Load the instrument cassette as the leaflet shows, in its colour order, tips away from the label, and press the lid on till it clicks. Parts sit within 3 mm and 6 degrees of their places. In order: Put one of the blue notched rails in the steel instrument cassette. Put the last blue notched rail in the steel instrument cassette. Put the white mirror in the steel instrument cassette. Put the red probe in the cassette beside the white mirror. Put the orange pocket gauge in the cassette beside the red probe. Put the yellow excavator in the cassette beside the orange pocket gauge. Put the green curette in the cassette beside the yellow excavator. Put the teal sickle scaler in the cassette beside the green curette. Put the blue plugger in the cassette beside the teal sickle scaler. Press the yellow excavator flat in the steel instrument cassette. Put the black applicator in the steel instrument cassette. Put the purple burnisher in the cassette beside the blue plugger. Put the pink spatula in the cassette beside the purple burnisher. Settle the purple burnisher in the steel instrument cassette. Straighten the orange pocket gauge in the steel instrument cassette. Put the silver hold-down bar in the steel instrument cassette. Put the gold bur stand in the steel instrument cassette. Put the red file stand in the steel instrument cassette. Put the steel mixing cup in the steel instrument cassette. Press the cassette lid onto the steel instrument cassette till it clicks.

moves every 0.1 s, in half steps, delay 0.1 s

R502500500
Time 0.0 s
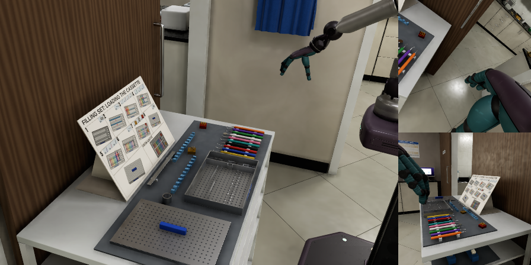C529 R617638639500600500411500546096t515488623i521606624m504606625r487607622l472604602e708539593

Rm500498500
Ri498500500m500481499r500489501l500498501
Ri496500500m500456485r500458494l502476507
Ri495500500m502445462r502437467l506446496
Rm502459456r503449447l507439468
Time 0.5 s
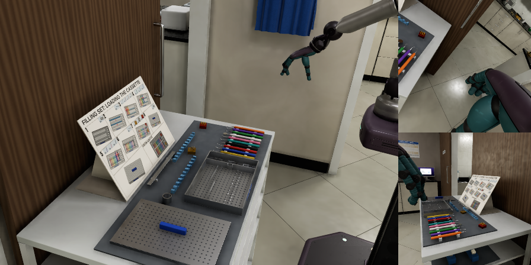C529 R617638639500600500411500546081t515488623i517606624m504561609r488563614l474577609e708539593

Ri498500500m502482469r502477457l505461455
Rl501488464
Rm500499494r500500496l500500486
Rm500500495r500500498l501500497
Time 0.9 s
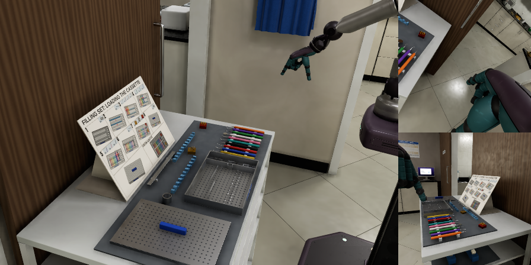C529 R617638639500600500411500546072t515488623i516605624m506543578r490540571l478538563e708539593

Rr500500498l501500498 B502503500
Rr500500498 B508512500
Rr500500498 B516525500
Rr500500498l500501499 B524537500
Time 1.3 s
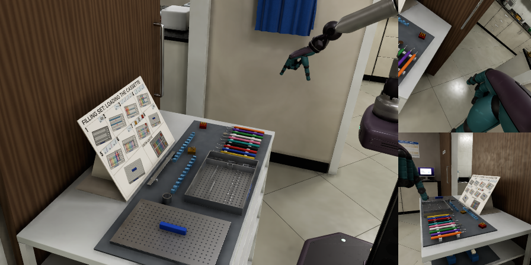C529 R613638637500600500411500546072t515488623i515605624m506544574r490540568l479538561e703539590

B529545500
Rr500500498l500501499 B533550499
B533552499
B532550500
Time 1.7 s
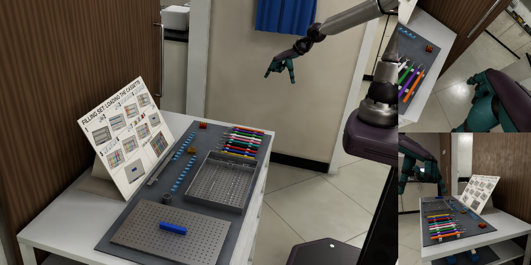C529 R591638624500600500411500546072t515488623i515605624m506544574r490540566l479539560e682539578

B529544500
Rr500501500 B524536500
B517526500
B508514500
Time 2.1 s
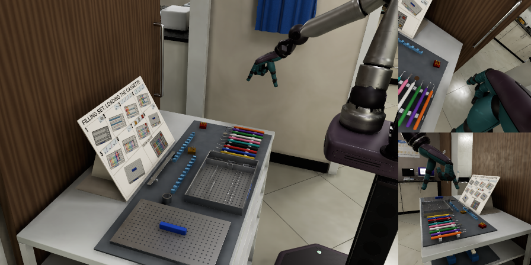C529 R574638615501600500411501546072t515488623i515605624m506544574r490540566l479539560e665539568

hold
hold
hold
hold
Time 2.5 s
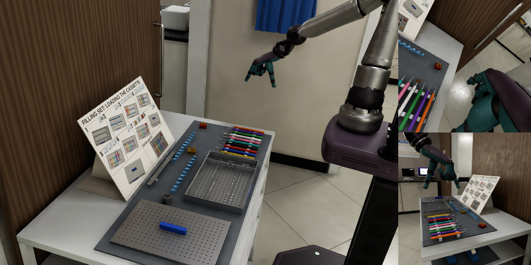C529 R575638615500600500411500546072t515488623i515605624m506544574r490540566l479539560e665539568

hold
R500498498
hold
hold
hold
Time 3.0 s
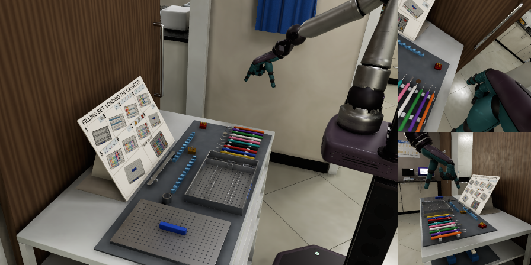C529 R574638614500600500411500546072t515488623i515605624m506544574r490540566l479539560e665539568

R502500500
R502510500e500512500
R502528500e500528500
R502546498e498544502
R500560498e495552505
R500562500e495554505
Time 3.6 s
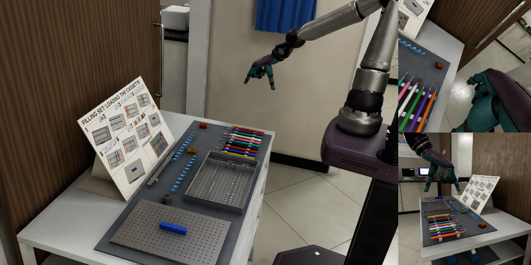C529 R574643614500600500411500546072t515488623i515605624m506544574r490540566l479539560e664545568

R502560500e496554503
R502550500e502552498
R502534500e505548493
hold
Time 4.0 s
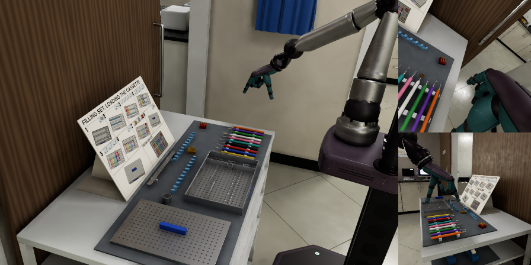C529 R574653614500600500411500546072t515488623i515605624m506544574r490540566l479539560e664554568

hold
hold
hold
hold
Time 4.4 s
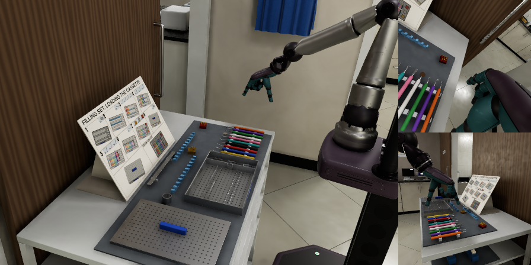C529 R574655614500600500411500546072t515488623i515605624m506544574r490540566l479539560e665555568

R499500496
R494502487498498498500
R483504473495496497500e496504513
R472506458493492495500e494506523
R463508441491490493500e489508530
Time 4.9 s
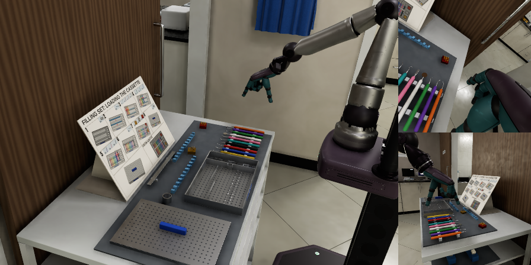C529 R572655612502600498411502545072t515488623i515605624m506544574r490540566l479539560e664556569

R457510428490488492500e482510536
R451514415490486490500e475512541
R447514404490486488500e467516546
R445514396492488487500e458518550
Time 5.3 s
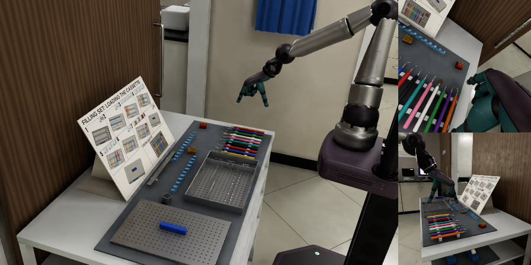C529 R565657599507600493408509538072t515488623i515605624m506544574r490540566l479539560e660558576

R445512392496490487500e450518549
R444512390500490490500e442520549
R444508388505492491500e433522544
R444506386505494495500e426524539
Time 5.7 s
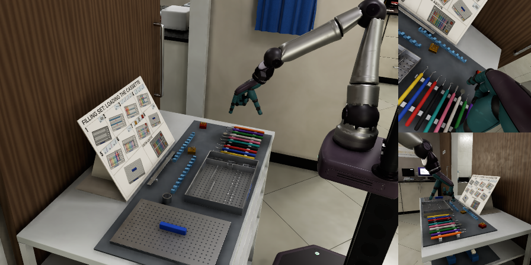C529 R556659581515598492407517531072t515488623i515605624m506544574r490540566l479539560e650561584

R446502386508496501500e420524532
R446500388509498505500e417524525
R447496392508498511500e418524516
R449492395506500513500e421524510
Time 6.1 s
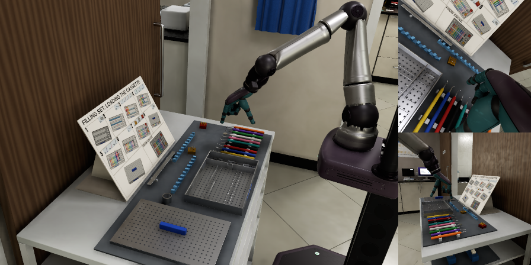C529 R546660562516599497406516530072t515488623i515605624m506544574r490540566l479539560e636565589

R454490400505500515500e425522503
R462488409505502517500e431520498
R468488420503502516500e440518496
R476490433501500516500e450516494
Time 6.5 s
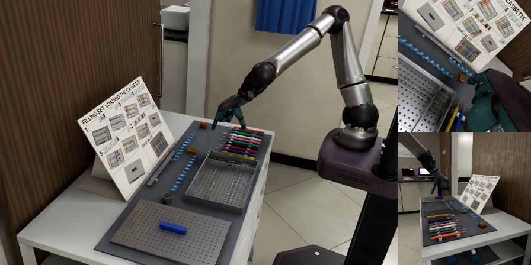C529 R538659545507600500405507531072t515488623i515605624m506544574r490540566l479539560e624569589

R483490448500500512500e464512494
R490492465499500508500e477508496
hold
R499498494
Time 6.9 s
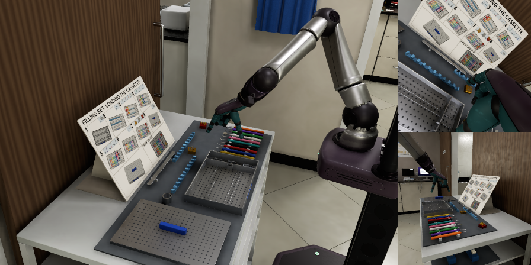C529 R534657536501600500405501531072t515488623i515605624m506544574r490540566l479539560e619570588

hold
hold
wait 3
R506498501
hold
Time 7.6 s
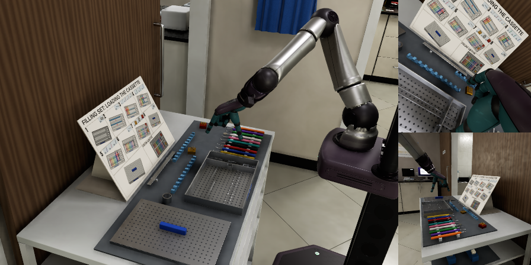C529 R534657536500600500405500531072t515488623i515605624m506544574r490540566l479539560e619570588

hold
hold
R502498502
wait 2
R500500500t500509502i500491502
R496504499t500512501i500489501
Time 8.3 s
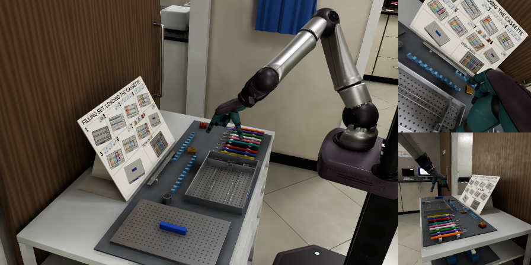C529 R534657536500600500405500531069t515490624i515603625m506544574r490540566l479539560e619570588

R489508498t500512501i500487501
R485512496t500511500i500489500
R483516495t500511500i500488500
R481518493500502502500t500511500i500488500
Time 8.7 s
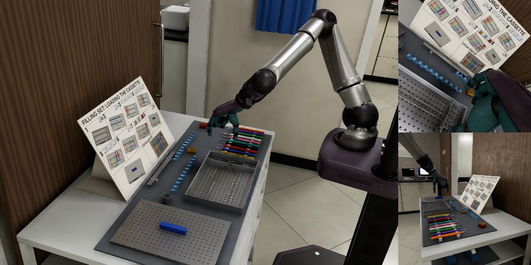C529 R532659536501600500405501531045t515505625i516586626m506544574r490540566l479539560e616572587

R474520492t500511500i500488500
R470522493t500510500i500488500
R468526493500502500500t500509500i500488500
R468526491t500509500i500490500
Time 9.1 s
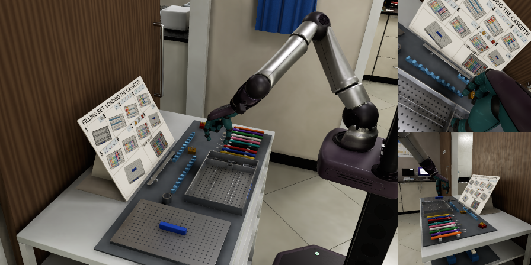C529 R526663534500600500405500532025t515518625i516571626m506543574r490540566l479539560e610574586

R466528492500502500500t500510500i500495500
R466528492t500502499i500496499e455530498
R466528492500502502500t501511497i501486496m500500498r500500498l500500498
R466528492t500503499i500496499m501500500r500500499l500500499
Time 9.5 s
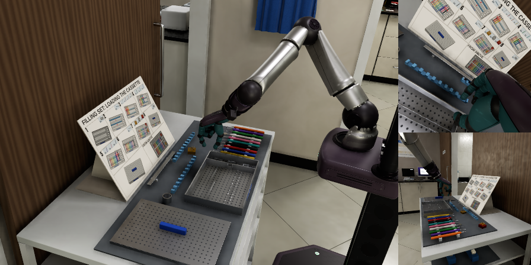C529 R520668533500600500405500533012t515526624i516562624m506543574r490540566l479539559e602579585

R466528492t501512498i501491498m500500498r500500498l500500498
R464528492500502500500t499499501i499507502m500500501r500500501l500500501
R464528492t500502500i500499500r500500501l501500500
R466528492500502500500t499495502i499507502m500500502l501500501
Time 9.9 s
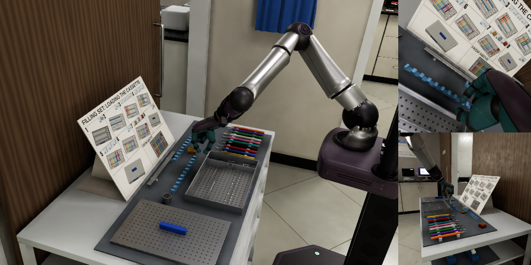C529 R514673531500600500406500534005t516532623i516560624m506543573r490540565l478539559e596584583

R466528492
R466528492500502502500
R466526492
R468526493500502502500e468534491
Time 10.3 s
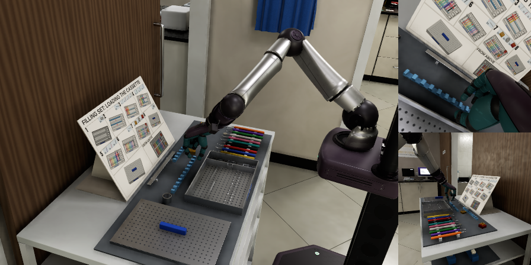C529 R507679530500600500406500535010t515529625i515564626m506544575r490540566l479539559e590589581

R471524495
R477524496
R483522495
R489520496
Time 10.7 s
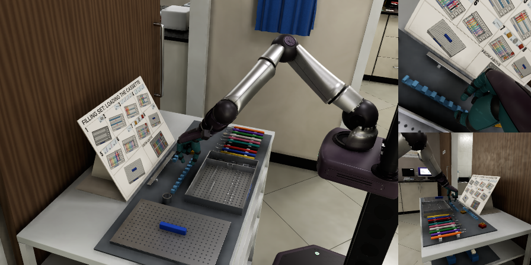C529 R503683529500600501406500535010t515528625i515564626m506544575r490540566l479539559e585593579

R493518497
R498516500498502500500
hold
hold
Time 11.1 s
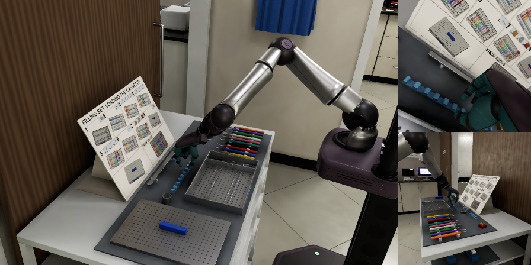C529 R502686528500600500407500536010t515528625i515564626m506544575r490540566l479539559e584595579

hold
R502512500
R502526500
R502534500502498500500
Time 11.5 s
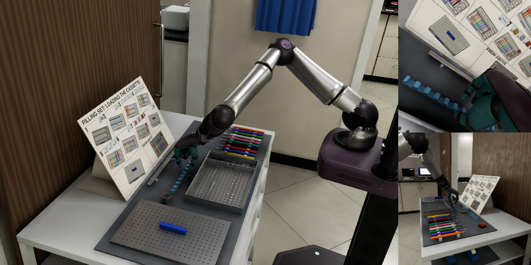C529 R501688528500600500407500536010t515528625i515564626m506544575r490540566l479539559e583596579

R502532502
R502520502
hold
hold
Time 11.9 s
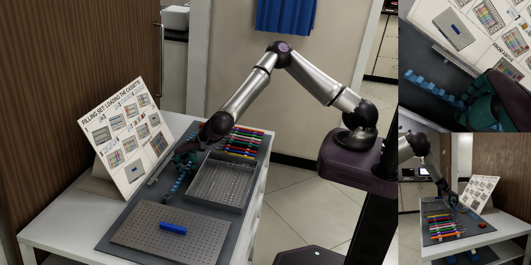C529 R501692528500600501406500535010t515528625i515564626m506544575r490540566l479539559e582598578

hold
Rt500507500i500495500
hold
Rt500507500i500494500
Rt500506500i501494500
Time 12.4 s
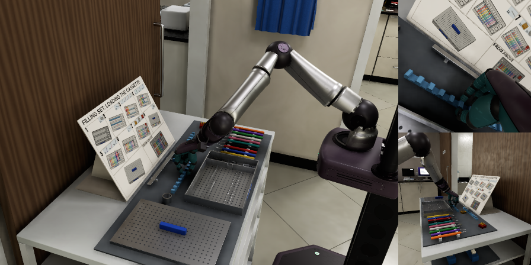C529 R501692528500600501406500535002t515534625i516560626m506544574r490540566l479539559e582598578

Rt500502499i500498499
Rt501507497i501493497m500500499r500500499
Rt501511496i502489496m500500497r500500497l500500497
Rt501514495i502487495
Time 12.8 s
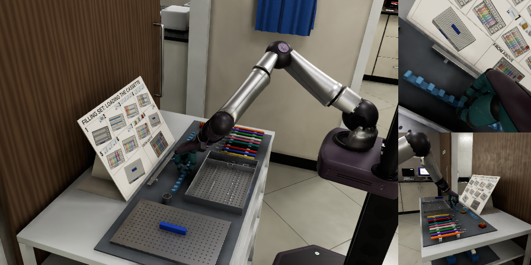C529 R501692528500600501406500535000t515536624i516558625m506544573r490540565l479539559e582598578

R502494500m500500497r500500497
R502476500m500500497r500500497l501501498e505496505
R506452499t502513496i502488496m500500497l501501498
R523432492500500502500m500500497r500500497l501501498
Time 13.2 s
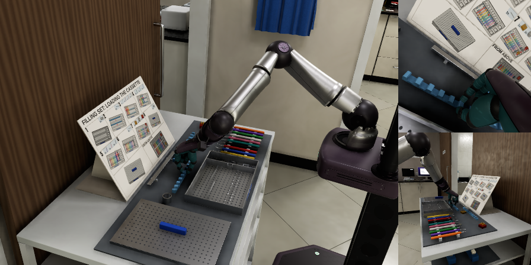C529 R501689528500600500406500535000t515536624i516558625m506544570r490540561l479540555e582597578

R546426482503500504500m500500497r500500497l500500498
R579444464503500506500e535444492
R607470453505500505500m500500497r500501497l500500498e532448484
R626490443507500507500e526454475
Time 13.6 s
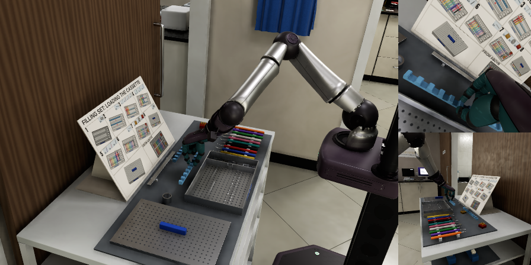C529 R512680523497600502406497535000t515536624i516558625m507544567r490540558l479540553e588588577

R632498440507498507500m500500497l500501498e520456466
R632498440507498507500e514462461
R624500444505498505500m500501498r499501499l500501499
R602510456505500505500
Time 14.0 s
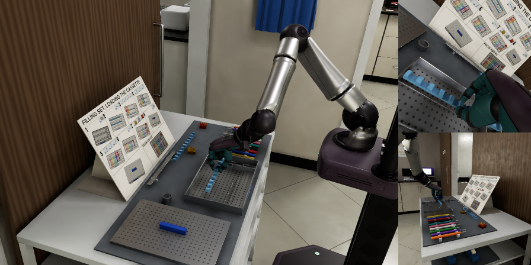C529 R534679513493600506406491534000t515536624i516558625m507544564r490541556l478541551e592580571

R573520467
R542520483502500502500r500502500
hold
hold
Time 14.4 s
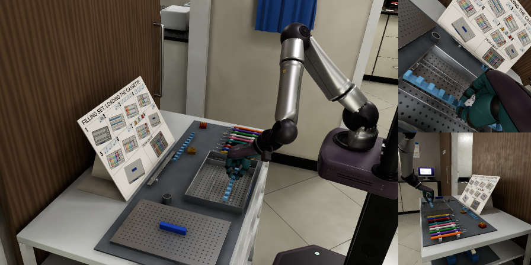C529 R543683509491599508407489534000t515536624i516558625m507545563r490543556l478542551e590580567

hold
hold
R504506499503500508500
R506514499505500515500
R506516497505500515500
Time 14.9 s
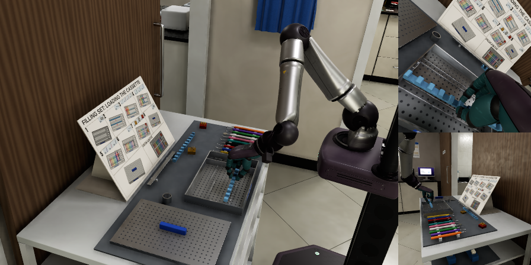C529 R543684509488599509407485534000t515536624i516558625m507545563r490543556l478542551e589580565

R503512493504500511500
R501510496503500508500
R502514498501500506500
R503518504499500506500
